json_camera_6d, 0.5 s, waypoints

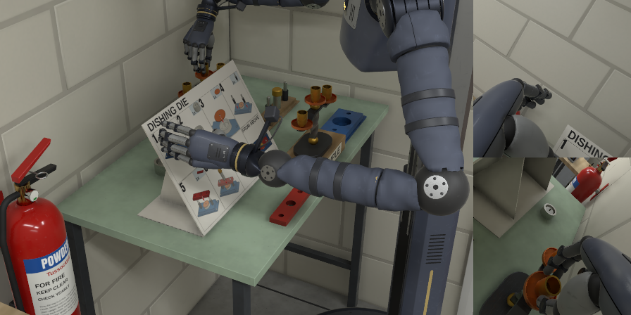R -97 -274 2047, 2 86 52, -39 48 -78, 28, tips 15 26 124, 23 69 126, 6 69 125, -10 40 66, -22 39 60. L -95 -58 1435, -42 -29 86, 89 8 46, 96, tips 15 12 123, 21 -106 124, 4 -106 125, -13 -107 122, -28 -104 102. Base. Camera 989, -2 -86 -51
{"right": {"position": [-0.097, -0.274, 2.047], "rotation": [0.919, 0.189, -0.345, -0.394, 0.481, -0.783], "gripper": 0.028, "thumb": [0.015, 0.026, 0.124], "index": [0.023, 0.069, 0.126], "middle": [0.006, 0.069, 0.125], "ring": [-0.010, 0.040, 0.066], "little": [-0.022, 0.039, 0.060]}, "left": {"position": [-0.095, -0.058, 1.435], "rotation": [0.201, -0.953, -0.226, 0.886, 0.078, 0.457], "gripper": 0.096, "thumb": [0.015, 0.012, 0.123], "index": [0.021, -0.106, 0.124], "middle": [0.004, -0.106, 0.125], "ring": [-0.013, -0.107, 0.122], "little": [-0.028, -0.104, 0.102]}, "base": [0.000, 0.000, 0.000]}

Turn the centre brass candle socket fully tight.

{"right": {"position": [-0.097, -0.275, 2.047], "rotation": [0.986, 0.072, -0.150, -0.165, 0.511, -0.844], "gripper": 0.022, "thumb": [0.015, 0.030, 0.125], "index": [0.023, 0.063, 0.126], "middle": [0.006, 0.064, 0.125], "ring": [-0.010, 0.040, 0.065], "little": [-0.021, 0.039, 0.060]}, "left": {"position": [-0.095, -0.058, 1.434], "rotation": [0.201, -0.953, -0.227, 0.886, 0.078, 0.457], "gripper": 0.096, "thumb": [0.015, 0.012, 0.123], "index": [0.021, -0.106, 0.124], "middle": [0.004, -0.106, 0.125], "ring": [-0.013, -0.107, 0.122], "little": [-0.028, -0.104, 0.102]}, "base": [0.000, 0.000, 0.000]}
